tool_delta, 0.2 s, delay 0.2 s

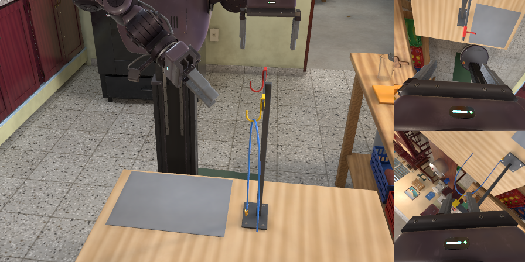R 23 404 824, 67 57 -47, -10 70 71, 34. L 169 359 1027, 0 100 0, -100 0 10, 110. Camera 782, -1 51 86, 100 1 0

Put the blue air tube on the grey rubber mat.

R498484539500483472496 L500500500500500500500
